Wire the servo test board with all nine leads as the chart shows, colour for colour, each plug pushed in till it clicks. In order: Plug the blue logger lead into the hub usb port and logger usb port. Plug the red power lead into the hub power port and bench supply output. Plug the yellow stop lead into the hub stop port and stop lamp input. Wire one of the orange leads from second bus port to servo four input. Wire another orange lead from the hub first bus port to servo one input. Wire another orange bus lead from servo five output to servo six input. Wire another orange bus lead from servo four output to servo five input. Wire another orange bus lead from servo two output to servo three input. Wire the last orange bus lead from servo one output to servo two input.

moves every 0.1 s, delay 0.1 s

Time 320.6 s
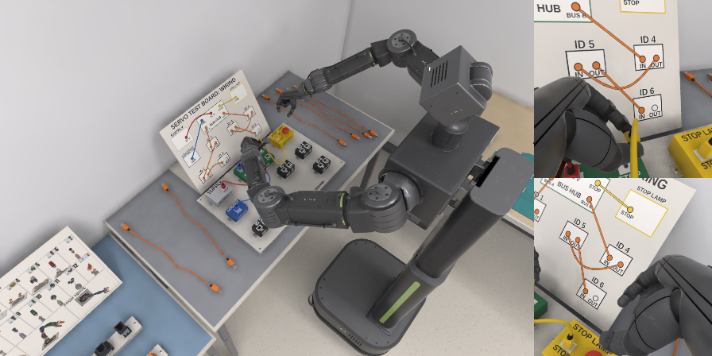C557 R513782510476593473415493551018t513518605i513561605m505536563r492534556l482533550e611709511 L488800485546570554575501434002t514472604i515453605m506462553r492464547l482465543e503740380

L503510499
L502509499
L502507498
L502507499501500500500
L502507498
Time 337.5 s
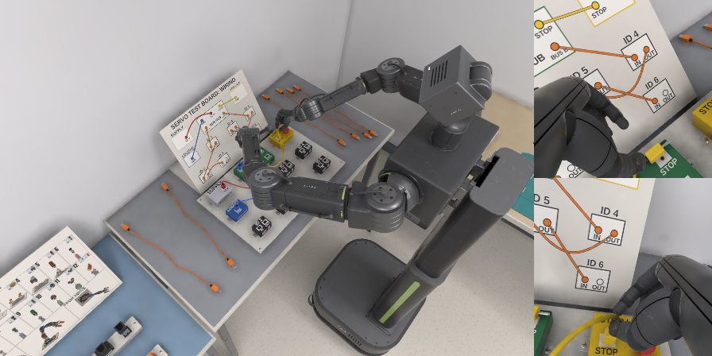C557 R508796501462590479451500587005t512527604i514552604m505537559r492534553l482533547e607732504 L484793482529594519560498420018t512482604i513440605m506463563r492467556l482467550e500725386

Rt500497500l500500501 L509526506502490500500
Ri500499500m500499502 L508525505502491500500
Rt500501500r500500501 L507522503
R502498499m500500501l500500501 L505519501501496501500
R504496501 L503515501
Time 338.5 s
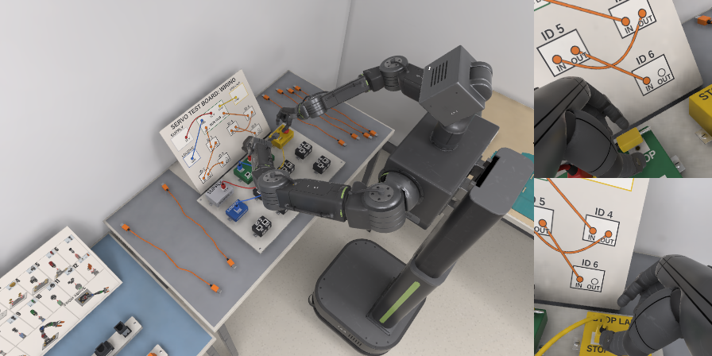C557 R511794503463590479449500586018t513518604i513561605m506537562r492534555l482533550e610730506 L487808486526593526571500430018t512482604i513440605m506463563r492467556l482467550e505735391

R508483516500480500500
R507483518500477500500e507473510
R507482519500475500500
R506482519500476500500
R506483517500479500500
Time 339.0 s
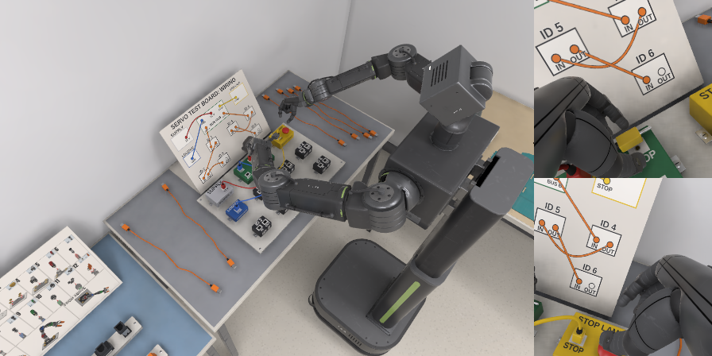C557 R514788509471591470428501570018t513518604i513561605m506537562r492534555l482533550e615721511 L487809486526593526571500430018t512482604i513440605m506463563r492467556l482467550e506735391

R504485514500483501500
R503489508500488501500 L502499498
hold
R501497500
hold
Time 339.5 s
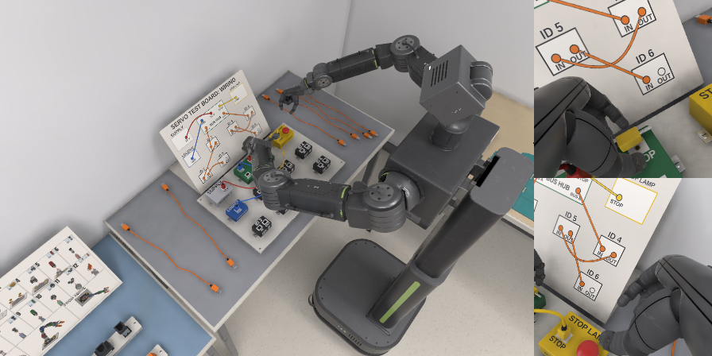C557 R516783514478591464415500552018t513518604i513561605m506537562r492534555l482533550e616715512 L487809486526593526571500430018t512482604i513440605m506463563r492467556l482467550e506735391

hold
hold
L501499499
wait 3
Lt500498500i500503500
Lt500496500i500505500
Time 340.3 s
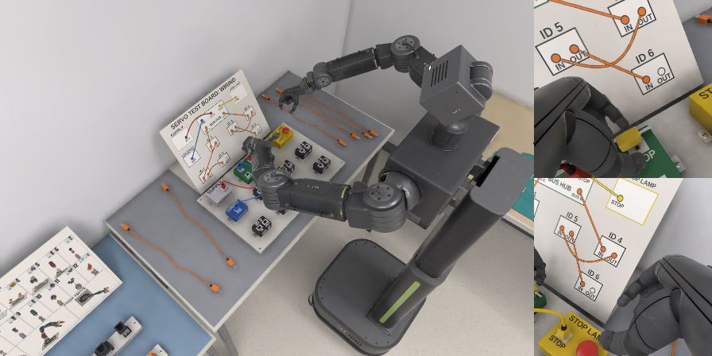C557 R516783515478591464414500551018t513518604i513561605m506537562r492534555l482533550e616715512 L487809486526593526571500430018t512482604i513440605m506463563r492467556l482467550e506735391

Lt500496500i500506500
Lt500496500i500506500
Lt500497500i500506500
Lt500497500i501506500
Lt500497500i501506500
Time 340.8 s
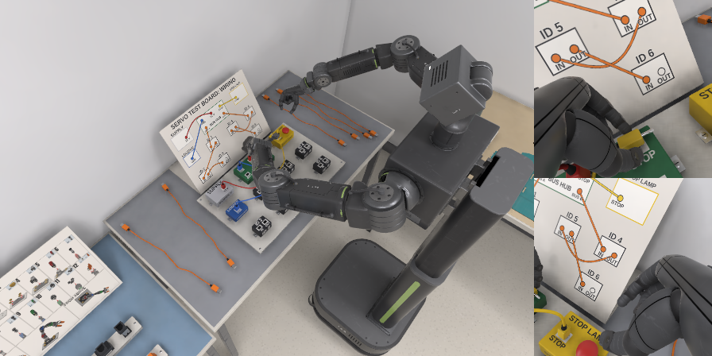C557 R516783515478591464414500551018t513518604i513561605m506537562r492534555l482533550e616715512 L487809486526593526571500430008t513476604i513449606m506463563r492467556l482467550e506735391

Lt500496500i501506500
Lt500498500i500504500
Lt500496499i501506498m500500499r500500499
Lt501491497i502511495m500500497r500500498l500500498
Lt501486496i502514494r500500497
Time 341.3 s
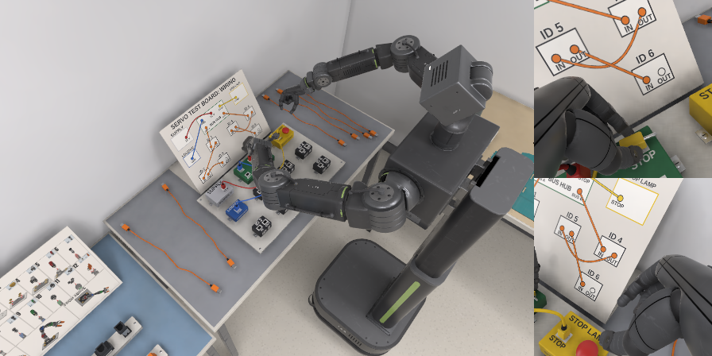C557 R516783515478591464414500551018t513518604i513561605m506537562r492534555l482533550e616715512 L487809486526593526571500430005t513475605i514453606m506463562r492467555l482467550e506735391

Li502512495m500500497l501500498
Lt501485496i502513495m500500497r500500497l501500498
hold
Lm500500497r500500498l500500498
Lt502487496r500500498l500500498
hold
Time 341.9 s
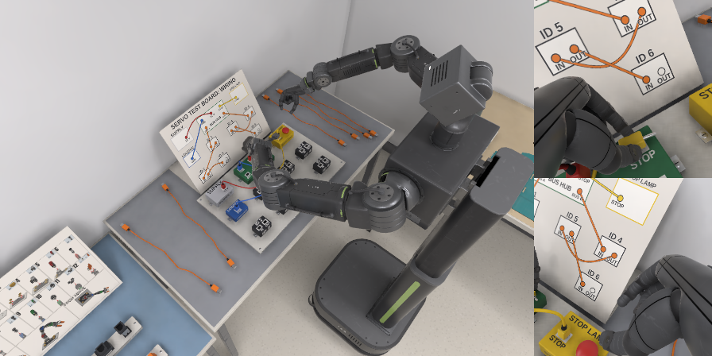C557 R516783515478591464414500551018t513518604i513561605m506537562r492534555l482533550e616715512 L487809486526593526571500430003t512473604i513453606m506463556r492467551l483467546e506735391

Lm500500498r500500498l500500498
L502499499501500499500
L502499499502500499500
L503499500503500497500m500499498r499499499l500499499
L504500501505500495500
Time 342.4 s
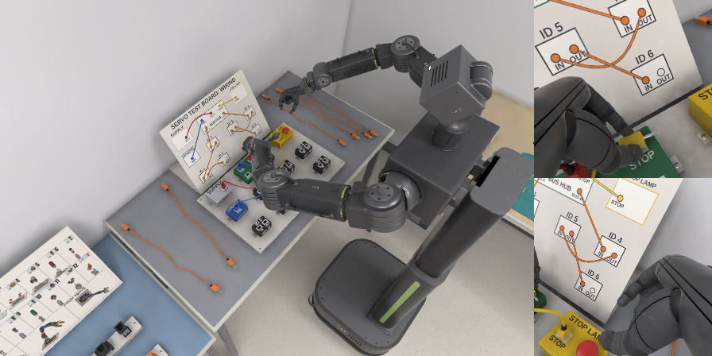C557 R516783515478591464414500551018t513518604i513561605m506537562r492534555l482533550e616715512 L487809486527592527571500430003t513474604i513453606m506463554r492467549l482467544e506735391

L505500502507500493500
L505500502510500491500e501505501
L506501502512500489500r500499499l500499500
L505501502513499488500
L504501502514499487500
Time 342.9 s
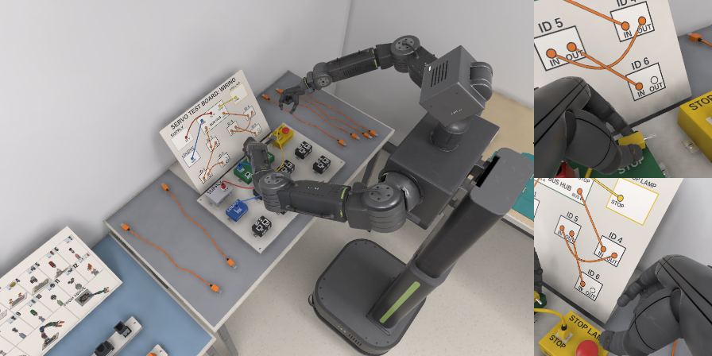C557 R516783515478591464414500551018t513518604i513561605m506537562r492534555l482533550e616715512 L489809487537585537571500430004t513473604i513453606m506462553r491466548l482465543e506736390

L504500501514499487500
L503501500513500488500
L502501498511500490500
L502502498508500493500
hold
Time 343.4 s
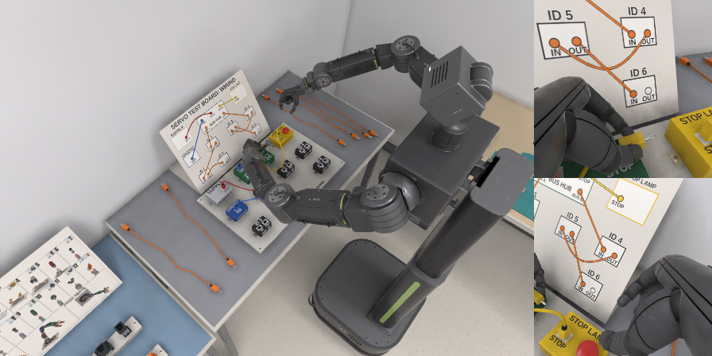C557 R516783514478591464414500551018t513518604i513561605m506537562r492534555l482533550e616715512 L490809489549571550571500430004t513474604i513453606m506462553r491465547l482465543e511748387

hold
hold
hold
hold
hold
L503498499500501502500t501484494i503516493r500499500
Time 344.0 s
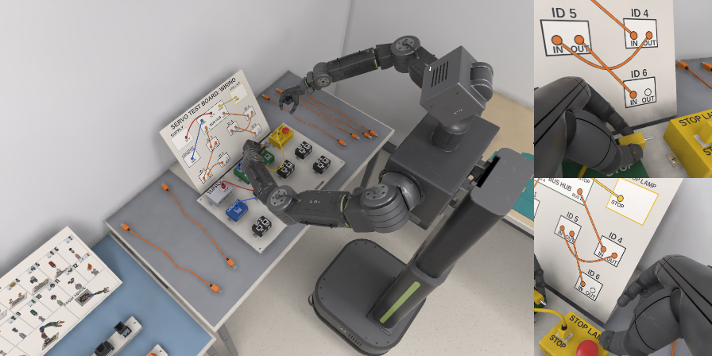C557 R516783514478591464414500551018t513518604i513561605m506537562r492534555l482533550e616716512 L490809489551569552572500430004t513474604i513453606m506462553r491465547l482465543e513750387

L503497500498502505500t501481493i504519492
L504493500496504509500
L505490501494505514500r500499499
L504487501493507518500i504519491
L504487501492507520500
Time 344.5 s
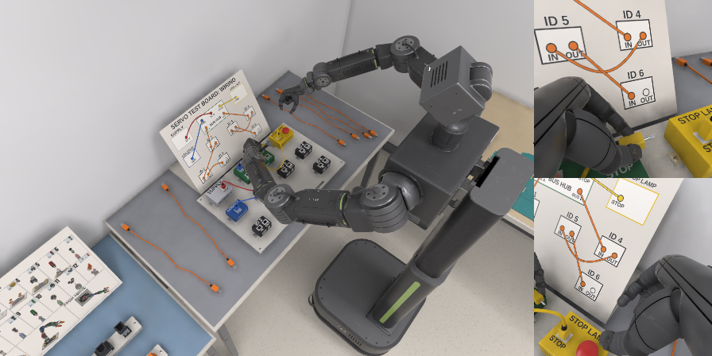C557 R516783514478591464414500551018t513518604i513561605m506537562r492534555l482533550e616716512 L490808489546575548569503428003t512473604i513453606m506462553r492464547l482465543e510747387

L505487500491508520500
L505487499491508520500
L505487499491507520500
L504488498491507521500
L503490498491507522500
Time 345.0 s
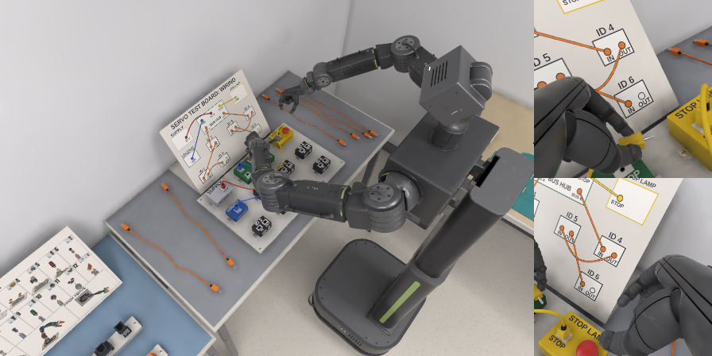C557 R516783515478591464414500551018t513518604i513561605m506537562r492534555l482533550e616715512 L491804489528590534559513420003t512473604i514454605m506462553r492464547l482465543e505735389

L503491498491507522500
L504492499491508521500
R501499499 L504493499491508521500
L503494498491508521500
L503494498492507521500
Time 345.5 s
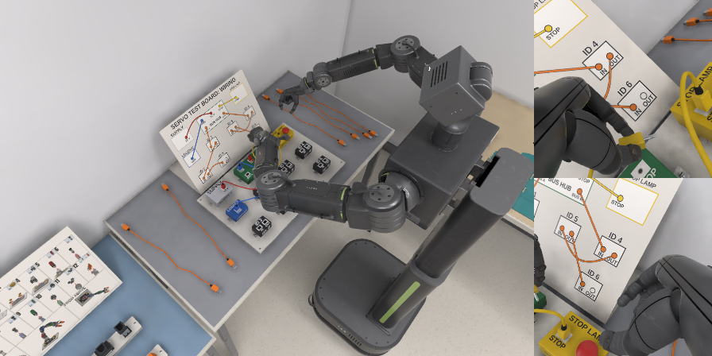C557 R516783515478591464414500551018t513518604i513561605m506537562r492534555l482533550e616715512 L491801489502598521546518413003t512473604i514454605m506462553r492464547l482465543e504733389

L503493498492507521500
L503494498491507521500
L503494498491507521500
L503495498491507522500e503492512
L503495498491507521500
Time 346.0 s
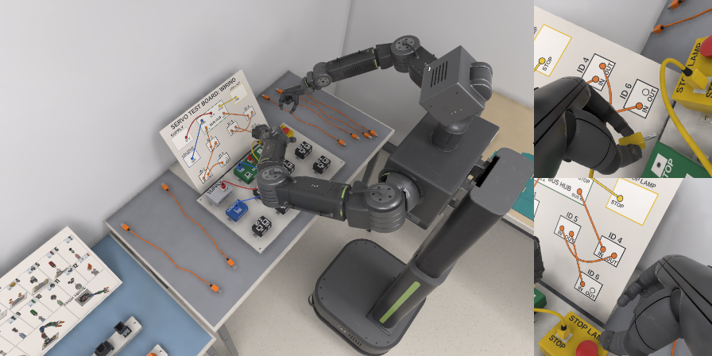C557 R516783515478591464414500551018t513518604i513561605m506537562r492534555l482533550e616715512 L491799488475596511531518407003t512473604i514454605m506462553r492464547l482465543e504731392

L503495498491507521500t503481493
L504496497491508521500
L503496497491508521500
L502500497491507521500
L502505497491507521500
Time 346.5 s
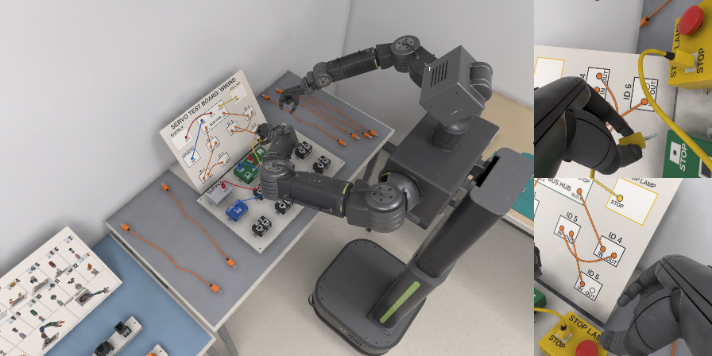C557 R516783515478591464414500551018t513518604i513561605m506537562r492534555l482533550e616715512 L491797487448585504516514402003t513473604i514454605m506462553r492464547l482465543e505729396

L501509497491507521500
L501511497492507520500
L501510497493505516500
L500507497495504512500
L501504498e505501507
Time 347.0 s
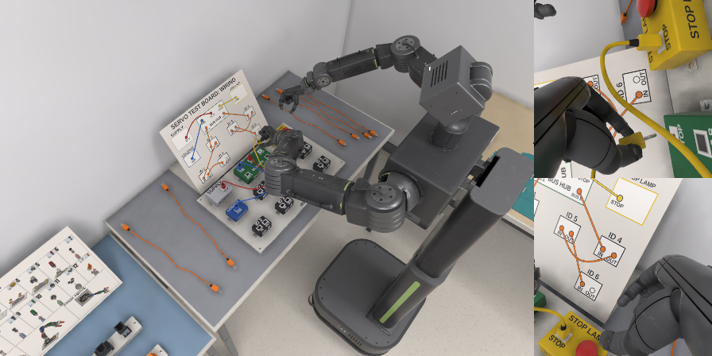C557 R516783515478591464414500551018t513518604i513561605m506537562r492534555l482533550e616715512 L491800486427568501504505400003t513473604i514454605m506462553r492464547l482465543e509731400

hold
L500500499
hold
hold
hold
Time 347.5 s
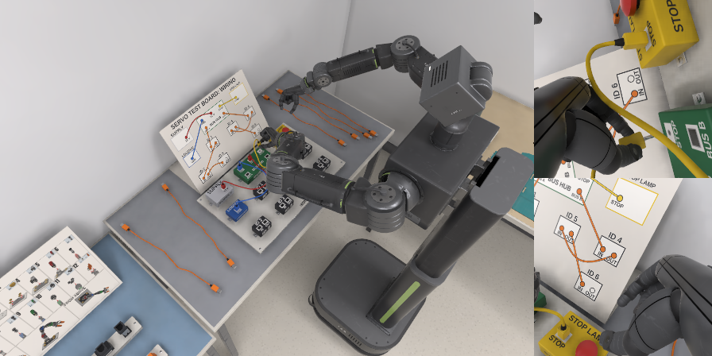C557 R516783515478591464414500551018t513518604i513561605m506537562r492534555l482533550e616715512 L491801486423564501501503400003t513473604i514454605m506462553r492464547l482465543e510731401

hold
hold
L500499499
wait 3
R501501498499501501500 L500500499500500501500
R501503498496502503500
R502506498492503506500 L500501499500500502500
R502510498489504509500 L501501499500500503500
R502512498486506512500 L501501499500500504500
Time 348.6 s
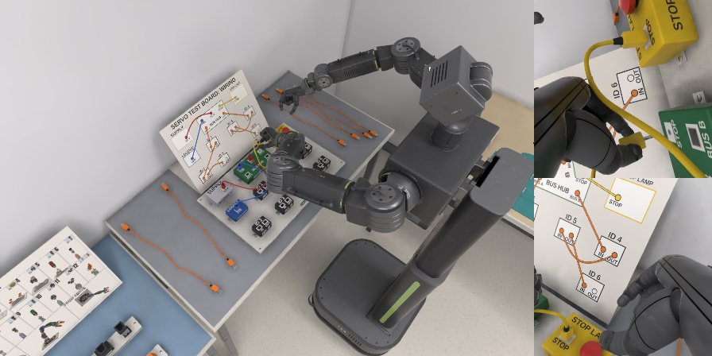C557 R516784514474588459415500553018t513518604i513561605m506537562r492534555l482533550e617717512 L490801486422563501501503400003t513473604i514454605m506462553r492464547l482465543e510731401

R502514498484507513500 L501501499499500505500
R503514498484507514500 L500502498499500505500
R503515498484507514500 L500502498499499505500t502480492i503518492
R503515499483507514500 L500502498500499504500
R503515498483507514500 L501502499500500504500
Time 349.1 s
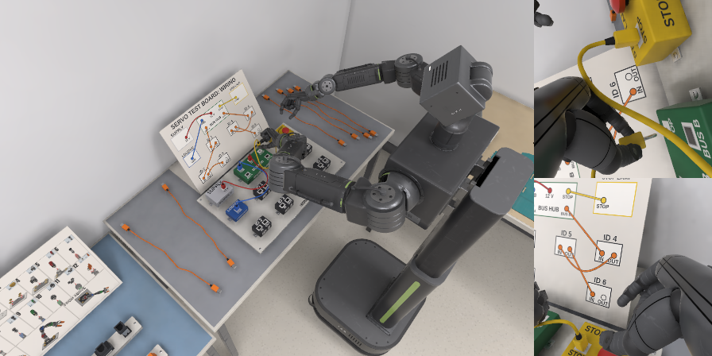C557 R516789513456571445420497561018t513518604i513561605m506537562r492534555l482533550e622731510 L490802486418557500501502400003t513473604i515453606m506462553r492464547l482465543e511732402

R503515498483507514500 L501501499500500505500
R503516498483508514500 L501501499500500505500t503482493i501521490
R502516498484508513500 L500501499500500505500e506511502
R502515498485507512500 L500502499499500504500e505512499
R502512497487506510500 L500502499499500503500
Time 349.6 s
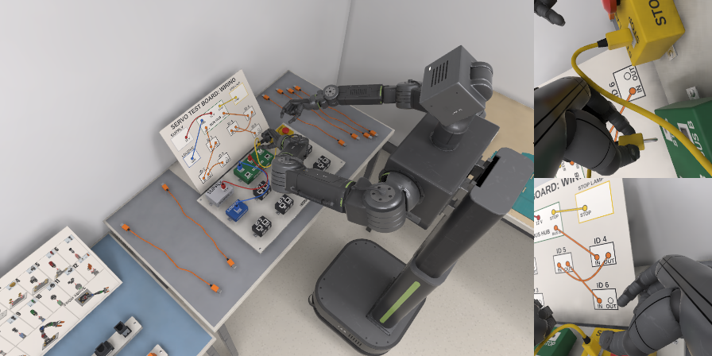C557 R516795513439547436427498569018t513518604i513561605m506537562r492534555l482533550e626751500 L490803486415552500501502400003t511473604i515453606m506462553r492464547l482465543e513734403

R502509497490504508500 L500501499500500503500
hold
hold
hold
hold
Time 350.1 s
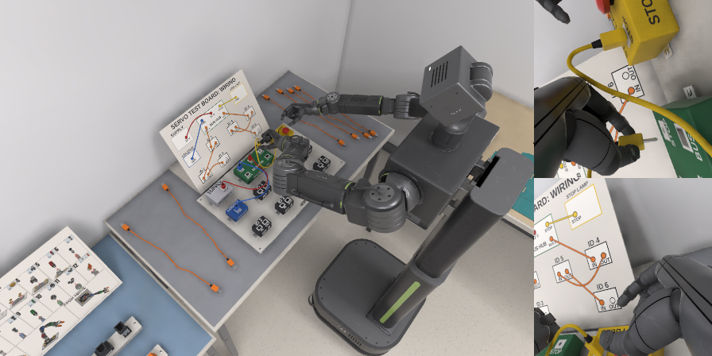C557 R516797513433535435430500572018t513518604i513561605m506537562r492534555l482533550e625759493 L490803486413550500501501400003t511473604i515453606m506462553r492464547l482465543e514737403

hold
hold
hold
R499499498
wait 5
L501500499
L501502500
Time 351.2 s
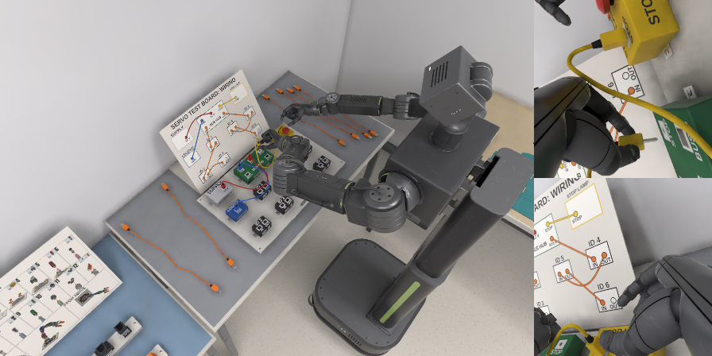C557 R516797512433535435430500572018t513518604i513561605m506537562r492534555l482533550e625759493 L490803486413550500501501400003t511473604i515453606m506462553r492464547l482465543e514737403

L501503501
L501503502
L501503502
L501502501
L501502500
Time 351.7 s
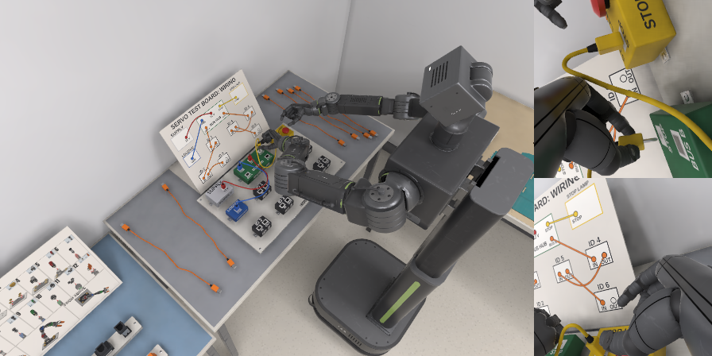C557 R516797512433535435430500572018t513518604i513561605m506537562r492534555l482533550e625759493 L490805487413550500501501400003t511473604i515453606m506462553r492464547l482465543e515738404

L501501500
hold
hold
hold
hold
